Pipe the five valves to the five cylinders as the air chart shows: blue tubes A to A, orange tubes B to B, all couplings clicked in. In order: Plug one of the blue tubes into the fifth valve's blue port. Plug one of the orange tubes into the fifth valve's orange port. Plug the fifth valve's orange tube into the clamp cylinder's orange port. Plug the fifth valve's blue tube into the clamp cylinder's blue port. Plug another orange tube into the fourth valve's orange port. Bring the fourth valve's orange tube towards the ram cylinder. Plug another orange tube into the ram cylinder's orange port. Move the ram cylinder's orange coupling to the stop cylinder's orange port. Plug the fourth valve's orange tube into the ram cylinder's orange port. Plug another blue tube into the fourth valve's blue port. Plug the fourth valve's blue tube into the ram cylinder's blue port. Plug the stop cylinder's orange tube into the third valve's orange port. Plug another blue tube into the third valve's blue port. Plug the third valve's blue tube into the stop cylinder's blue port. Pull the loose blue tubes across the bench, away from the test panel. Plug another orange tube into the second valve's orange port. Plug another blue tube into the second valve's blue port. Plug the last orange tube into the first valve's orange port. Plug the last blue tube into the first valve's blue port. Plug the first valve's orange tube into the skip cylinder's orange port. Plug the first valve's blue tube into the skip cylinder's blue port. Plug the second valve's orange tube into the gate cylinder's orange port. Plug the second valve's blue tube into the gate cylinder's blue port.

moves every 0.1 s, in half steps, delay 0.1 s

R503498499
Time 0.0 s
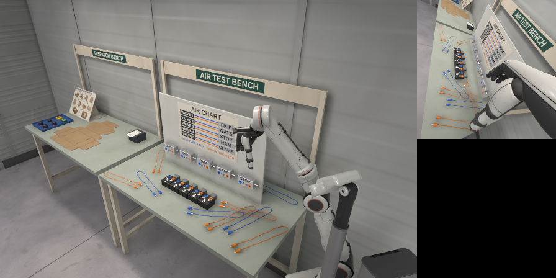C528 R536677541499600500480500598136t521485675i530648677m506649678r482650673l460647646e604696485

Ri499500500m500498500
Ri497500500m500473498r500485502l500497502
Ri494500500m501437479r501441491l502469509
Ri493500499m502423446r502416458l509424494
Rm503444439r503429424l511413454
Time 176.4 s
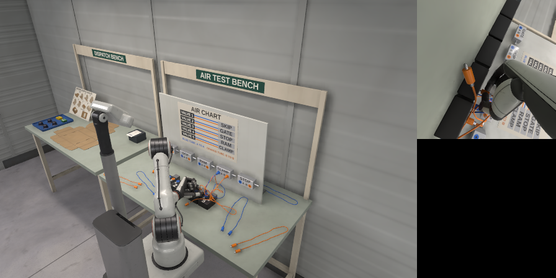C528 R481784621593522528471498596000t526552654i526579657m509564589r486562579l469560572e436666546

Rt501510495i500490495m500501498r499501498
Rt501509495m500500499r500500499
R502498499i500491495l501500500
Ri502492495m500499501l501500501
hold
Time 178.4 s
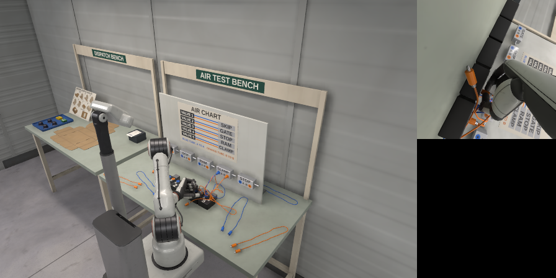C528 R481786621593523529471498596000t525552654i526580657m509564589r486561580l469559572e436666546

hold
Ri498479486
Rt506519489
hold
Ri504480488
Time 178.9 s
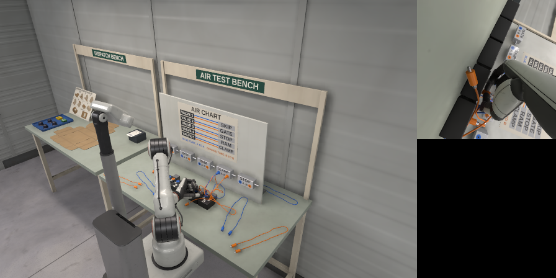C528 R481786620593524528471498596000t523552654i526580657m509564589r486561580l469559572e436667547

hold
hold
hold
R502504496498500504500
R504506495497500507500
R506510494497500509500
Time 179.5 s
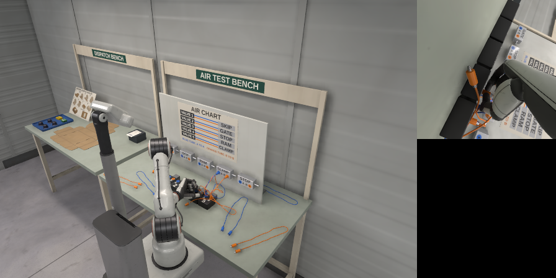C528 R481787621593525529471498596000t524552654i526580657m509564589r486561580l469559572e436666546

R505514492497500509500
R505516492497500509500
R506518491497500509500
R505518490t504519490
R507518488498502504500
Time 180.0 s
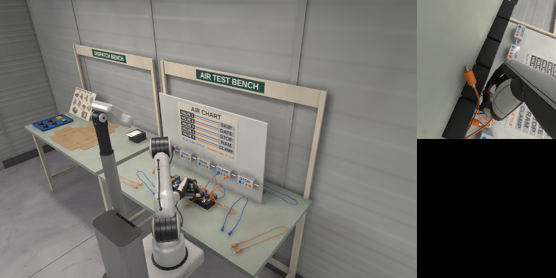C528 R481788621590532529471497596000t523552654i526580657m509564589r486561580l469559572e438664544

R507520488497502502500
hold
hold
R507514488
hold
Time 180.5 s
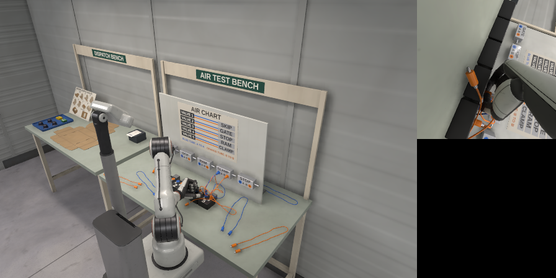C528 R481789621590533528471497596000t522553654i526581658m509564589r486561580l469559572e438664544

hold
hold
R505506490t502510495i502489494
R505504492t499500500i500499500
R504504495t500499500i500501500
R502502496t500498500i500501500
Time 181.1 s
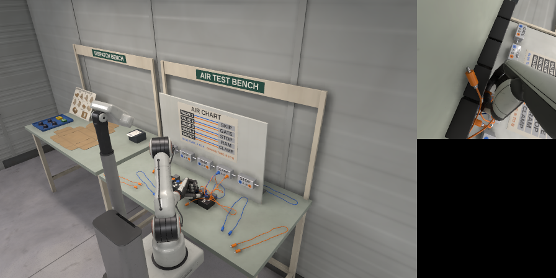C528 R481789620590534528471497596000t521553654i525582658m509564589r486561580l469559572e438664544

Rt501497500i500502500
Rt500496500i500502500
R497500495t501491500i499509499m500499506r500497504l501498504
R490500495t502492501i499511499m500499508r500498504
R478500493i499510499m500499508r500497509l501498508
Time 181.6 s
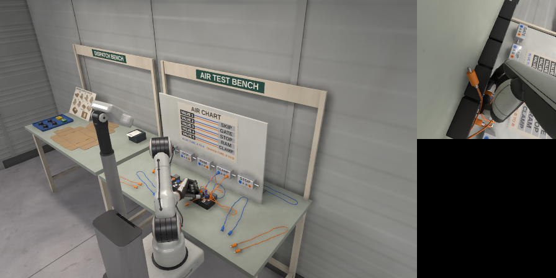C528 R481789620590534527472498596008t522545654i525588657m509563592r486560582l469558574e438664544

R469496489i499506499m500500509r500499506l501499506
R462488486t502499500i500501499m500500508l500500505
R462476486i500497500m500499506r500500503l500500502
R469462489i500496501r500500503l500500503
R481454493m500500501
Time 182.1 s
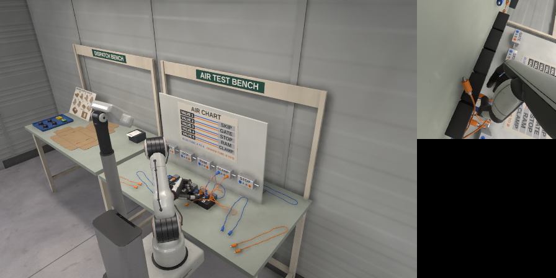C528 R472786617590534528471498596015t525541654i524594656m509562604r486558590l469556582e433662540

R490458495i500498500r500500503
R495470496r500499502l501499501
R497482499
hold
R502498499
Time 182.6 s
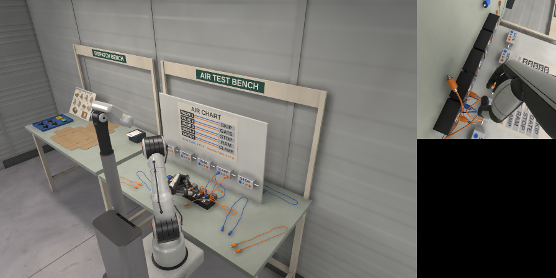C528 R469778617590534528471498596014t525541654i524592657m509562605r486557594l470555585e433656531

hold
R501496497t499497500i499503500
R496484498501498502500t499491500i499509500
R491472497502498506500t495487508i497513508
R490468495500498514500t495486516i497516518
R487472494494498520500t498488519i499509518
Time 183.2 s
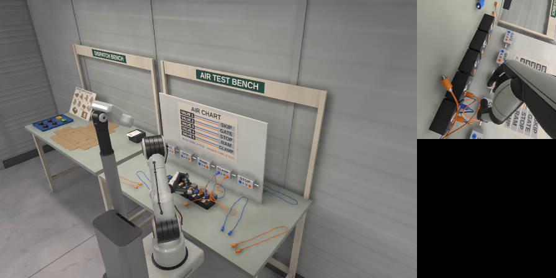C528 R468774616589537529470497595030t522531659i522603662m509562605r486557594l470555585e433654528

R488478496489498524500t503492514
R487486499485498529500t502496506i501502504
R488492500484496530500i500503502
R488494500484492530500t499500500
R490496499482490531500t500499500
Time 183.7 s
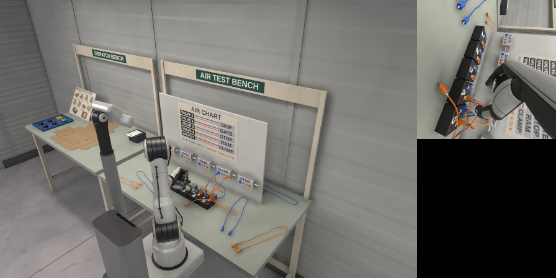C528 R463772616576559525468501595045t522521676i522613678m509562605r486557594l470555585e440647511

R490496499482488531500t500499500
R488496500484488530500
R488496500485486529500
R488496500485484529500
R490498499486482530500
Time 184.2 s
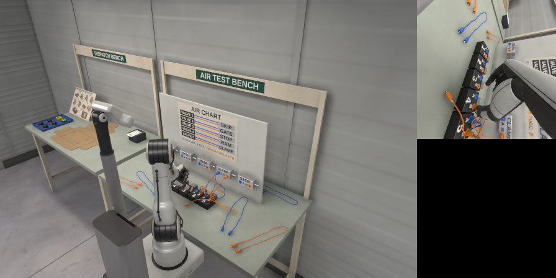C528 R459773616555580522455506589046t522520676i522613678m509562605r486557594l470555585e444644501

R490498499486482530500
R490498499488482529500
R488498500491482530500
R490498499491482530500
R492500498491482530500
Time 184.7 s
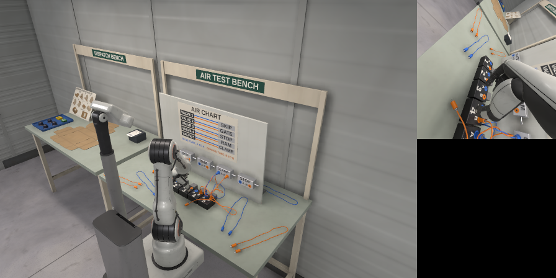C528 R454773617528594520439501579046t522520676i522613678m509562605r486557594l470555585e447644502

R493502500493484530500
R493506500495484532500
R494508499495484532500
R494512499495484532500
R494518499493486530500
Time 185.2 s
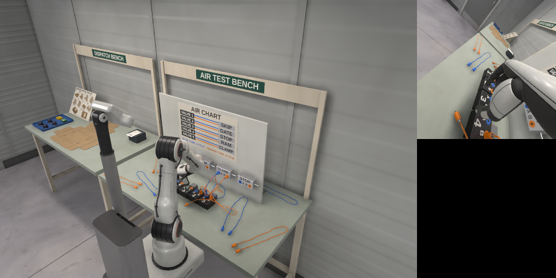C528 R449774617498598518428487568046t522520676i522613678m509562605r486557594l470555585e452647511

R497526499492492529500
R499532498494494523500
R499534498494496516500
R499530498494498509500
R501520497496500505500
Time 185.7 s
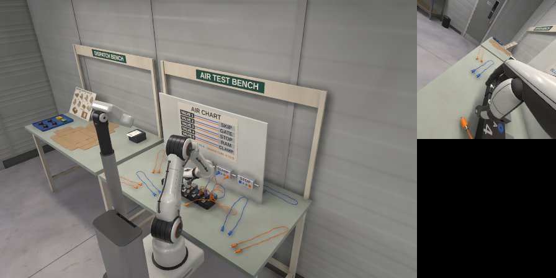C528 R448780617478597512427475563046t522520676i522613678m509562605r486557594l470555585e461653525

R500512496
hold
R501500497
hold
hold
R501520497498500501500
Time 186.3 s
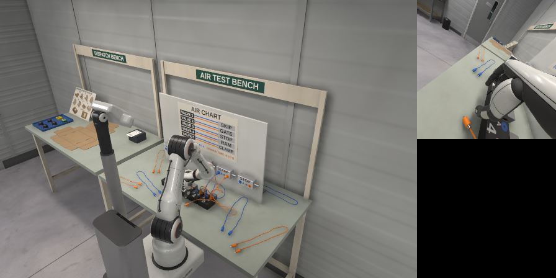C528 R447783617476597510427475564046t522520676i522613678m509562605r486557594l470555585e462655528

R500540496
R498544497
R501532497
R501520497
R501512497
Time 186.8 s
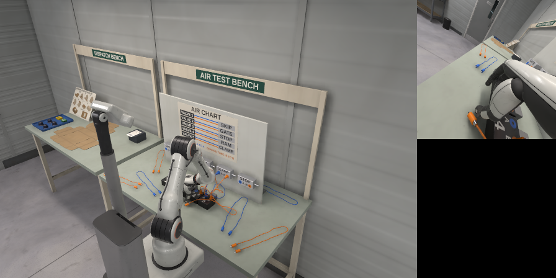C528 R447792617475596509427475564046t522520676i522613678m509562605r486557594l470555585e465659534

R501508497
R501506494
R500502481
R500500467
R502498458
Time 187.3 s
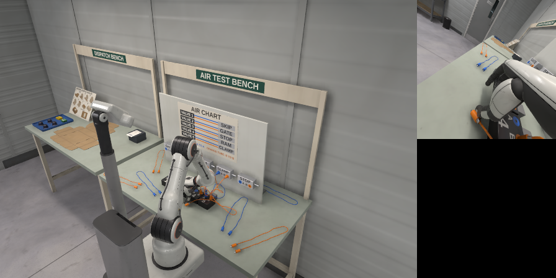C528 R447794615476597509427475564045t521521676i522613678m509562605r486557594l470555585e465660534

R502498458500500500500t500498501
R502500458t500499501
R502500458
R500500460
R497500459
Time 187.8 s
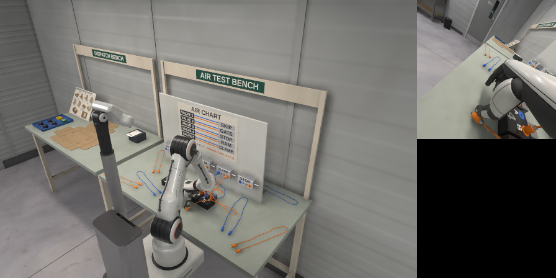C528 R448794604476597510427475564045t521521677i522613678m509562605r486557594l470555585e465656529

R494500458t500498500
R496500457
R496500457t501497500
R497500462
R498498475
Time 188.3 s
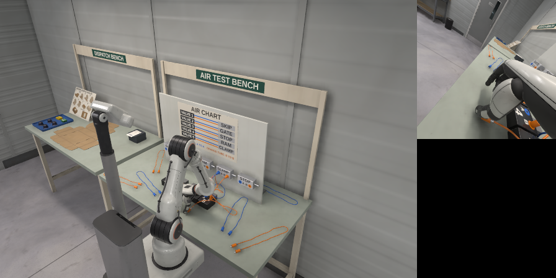C528 R447794593476597510427475564046t521520677i522613678m509562605r486557594l470555585e464653523

R499494491
R500480504
R502464511t500501500
R504450509
R500448504
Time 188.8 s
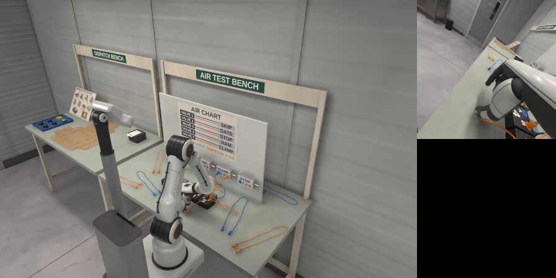C528 R447789593476597510427476564048t522519677i522613678m509562605r486557594l470555585e462651519

R500464500
hold
hold
R500500500
Rt500501499i500497495
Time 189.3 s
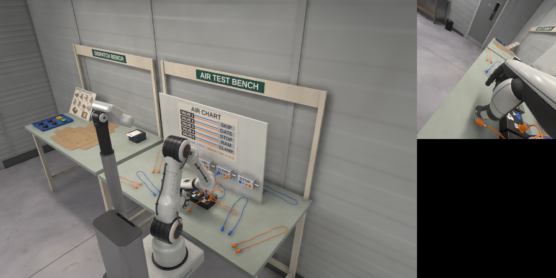C528 R447783593476597510427476564047t522519677i522613678m509562605r486557594l470555585e459649514

R501492497t500506492i500492485
R502486496499500498500t501511483i502489479
R504482495498502497500t501508483i502490484
R506480494497504495500t500502492i502491493
R509480492496506493500t500504493i500497499
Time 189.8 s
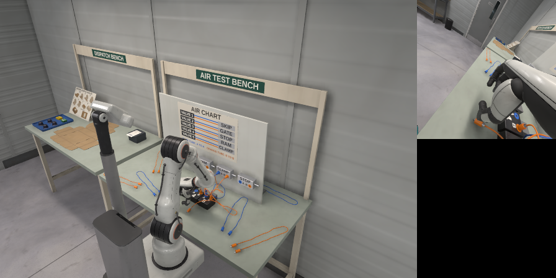C528 R447780593477597509428477565029t523530660i524599657m509562605r486557594l470555585e458648512

R513480491496508491500t501505495i500496500
R517484489495508489500t501504495
R517488486493508490500t501502498
R517490486493508490500t500502500
R520492487492508488500t500502500
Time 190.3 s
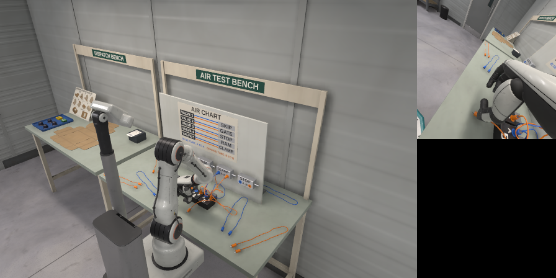C528 R451777591485599506431486571022t523534655i524594657m509562605r486557594l470555585e453645504

R518492488492508488500t501505499i501496499m500500499r500500498l500500499
R517496489494508487500t500501500i500499500m500500501r499500500l500501500
R517506489495508489500t500504499i500497499m500500499r500500499l500500499
R516520492495506492500t500501500i499502500m499500501r500500501l500500501
R512540497496504493500i500502500
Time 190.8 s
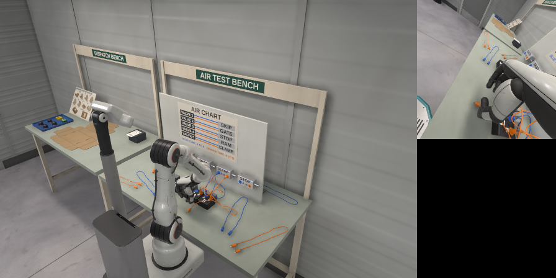C528 R457777587496600500436498577017t524539654i524592656m509562605r486557593l470556584e450644498

R510552501
R507548500501502497500
R504536500
R502522499
R502510499
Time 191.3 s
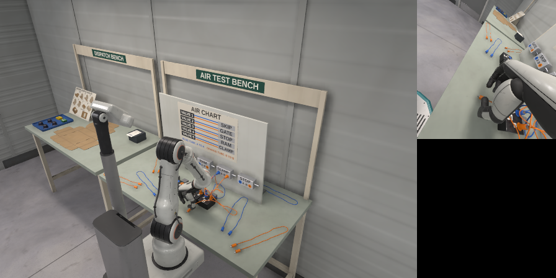C528 R459789587499600498438501578018t524539654i524594656m508562605r486557594l469555585e454646506

hold
hold
hold
R503510501
R508522505
R510530505
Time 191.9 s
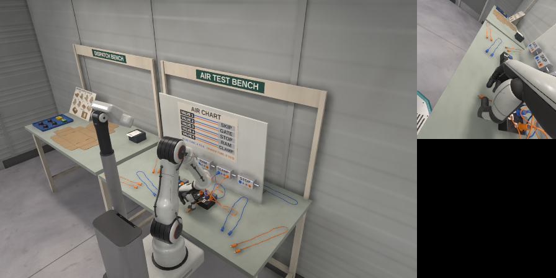C528 R459790588499600498438501578018t524539654i524594656m508562605r486557594l469555585e455646508

R510532505
R510530505
R509524503
R506514501
R503508501
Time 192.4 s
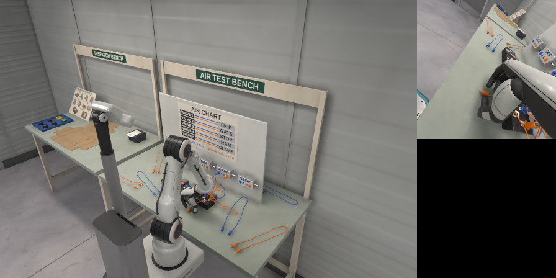C528 R462799590499600498438501578018t524539654i524594656m508562605r486557594l469555585e460650517

hold
hold
hold
Rt501503500i500498500
Rt500505500i500495500
hold
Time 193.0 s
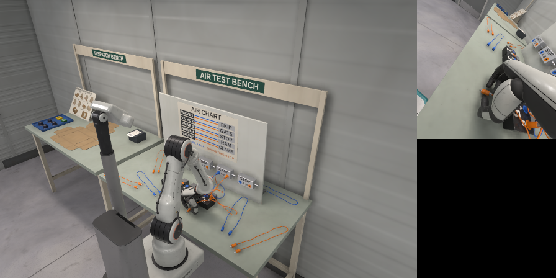C528 R463800590499600498438501578017t524539654i524594656m508562605r486557594l469555585e461650518

Ri500495500
Rt500501501i500495500
Rt500501501i500495500
Rt501502500i501495500
Rt501503500i501494500
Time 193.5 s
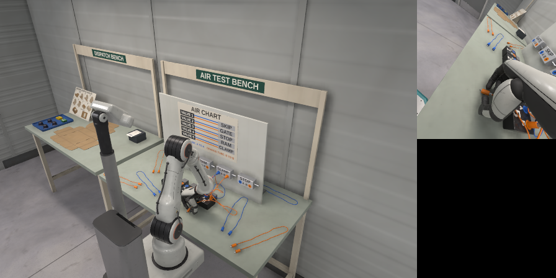C528 R463800590499600498438501578009t524544655i525589657m508562605r486557594l469555585e461650518

Rt500504500i501494500
Rt500504500i501494500
Ri500494500
Rt500504500i500494500
Rt500504500i500499499
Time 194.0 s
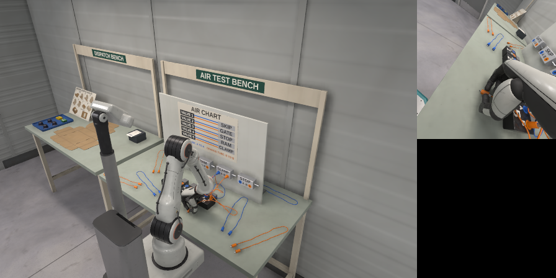C528 R463800590499600498438501578001t525549655i526580657m508562605r486557594l469555585e461650518

R501500497t500503498i501496497m500500499r500500499l501500499
Rt501507496i502492495m500500496r500500496l501501496
Rt501510494i502488493
Ri502489494m500500495r500500496l501501496
Rt502512495i502488494m500500495r500500496l501501496
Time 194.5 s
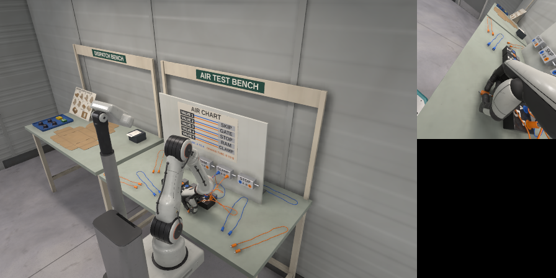C528 R463800590499600498438501578000t524550655i527579657m509562602r486557590l470556582e461650518

Rr500500496
Rm500500496r500501496l500501497
Rm501500496r500501496l500501497
hold
Rm500500496r499501496l500501497
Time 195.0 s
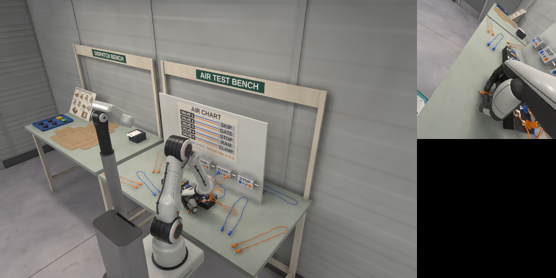C528 R463800590499600498438501578000t524550655i527579657m509562596r486558585l470558577e461650518

hold
Rm500501497r499501497l500501497
Rt502512494m500502498r500502498
hold
hold
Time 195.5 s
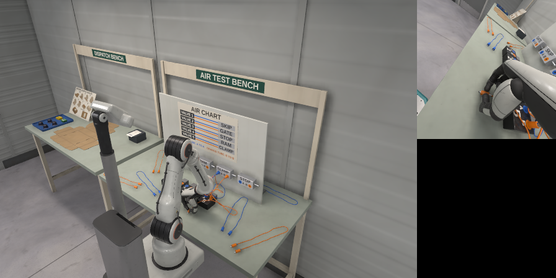C528 R463800590499600498438501578000t524550655i527579657m509563590r486559580l469559572e461650518

R499494498t502518491i502483490l500500501
R499486498t503522488i503480487r499501500
R502476499t503523488i501479487
R502468499i497479487l501500500
R502462499t506523488m500500499
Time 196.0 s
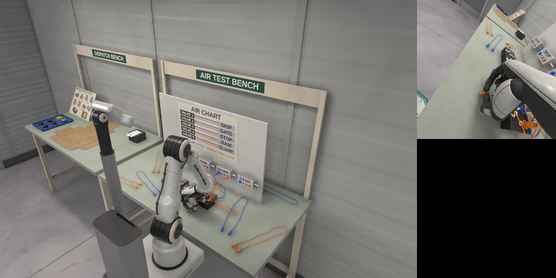C528 R463796590499600499438501578000t521550655i527579658m509564590r485561580l468559573e460649515

R499458498
R499462498
R502472499
R502486499
Rt509523487i504477485
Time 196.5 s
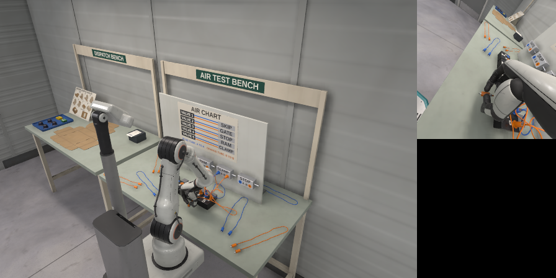C528 R463787590499600499438500578000t520550655i526579659m509564589r485561580l469559573e456646508

hold
hold
R499500498497500502500
R497504495494500506500
R497506492494500509500
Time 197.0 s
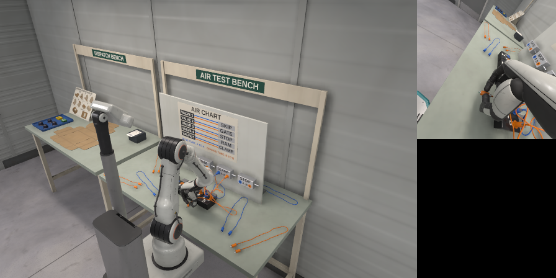C528 R462788590498600497438501578000t524550655i527579659m509564589r485561580l469559573e456647508

R496508491493500512500
R495510489490500514500
R492512488488500515500
R493512490490500514500
R492512488490500514500
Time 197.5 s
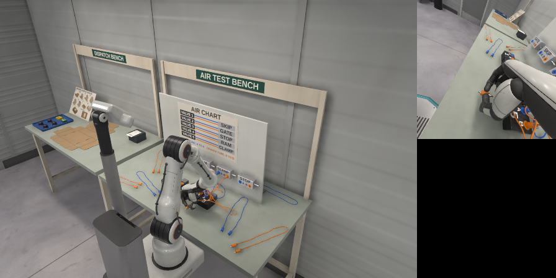C528 R460790587486598488438500578000t524550655i527579659m509564589r485561580l469559573e460649514

R492512488492500513500
R495510489492500513500
R495510489492500510500
R496512493492500510500
R496516493494500509500
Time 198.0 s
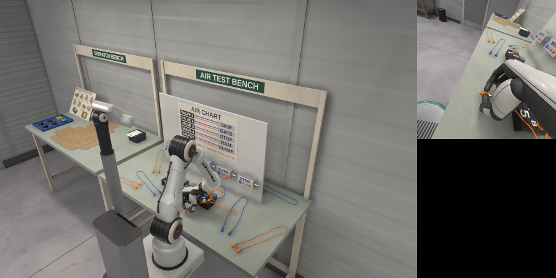C528 R458794584476595481437500578000t524550655i527579659m509564589r485561580l469559573e465652520

R497518492494500506500
R497518495496500505500
R498518497
R501516497
R501514497
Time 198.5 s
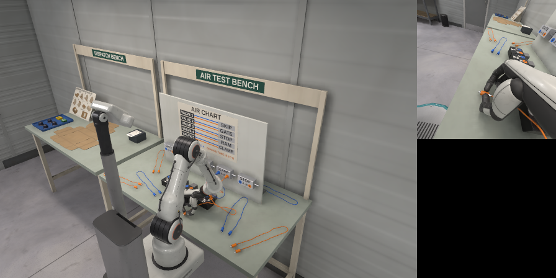C528 R457799583471593477437500578000t524550655i527579659m509564589r485561580l469559573e469656526

R499510498
R499506498
hold
hold
Rt505523488i504477484
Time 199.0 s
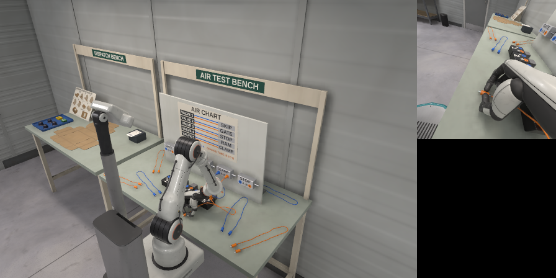C528 R457801583471593477437500578000t525550655i527579659m509564589r485561580l469559573e470657528

hold
Rt504518491i503482488
Rt501506498i501493497
Rt499500500i501500500l500500501
Rt499499500i501502500l500500501
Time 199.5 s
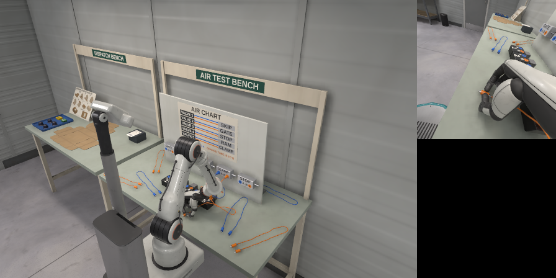C528 R457801583471593477437500578000t526550656i526579659m509564589r485561580l469559573e470657528

Rt499498500i500503500l501500500
Rt500497500i500504500l501500500
Rt500494500i499507500m500499503r500499502l501499501
Rt499490499i498511498m500499508r500498506l500500504
Rt499493499m500497511r500498505l500498505
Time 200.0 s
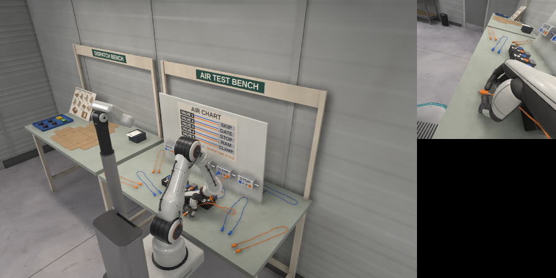C528 R457801583471593477437500578006t525546656i526583659m509564589r485560580l469559573e470657528

Rt500498499i499505498m500498510r500498509l502496505
Ri500501499m500500508l502497505
Rt500502500m500501505r500499507l501499505
Ri500499500m500501503r500500503
Rr500500502l500500503
